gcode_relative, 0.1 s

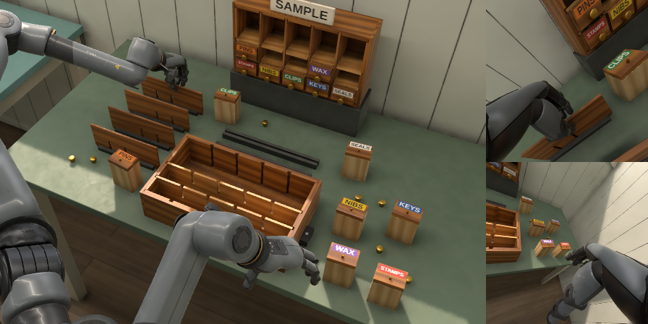R 442 -436 261, -1 -1 -100, 96 -27 -1, 96, tips 17 -13 122, 29 106 123, 6 107 125, -18 107 121. L 672 342 96, 6 3 -100, -89 -44 -7, 14, tips 16 -31 123, 25 -62 125, 6 -62 125, -13 -40 66. Base. Camera 71 -846 1164, 39 56 -73, 81 -58 0

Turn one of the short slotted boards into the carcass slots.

T2 G91 G1 X0.0 Y-0.1 Z-6.1 A0.0 B0.0 C0.0 S7.4
T2 M100 (thumb) 0.1 -1.3 1.0
T2 M100 (index) -0.2 2.3 0.0
T2 M100 (middle) 0.0 1.9 0.0
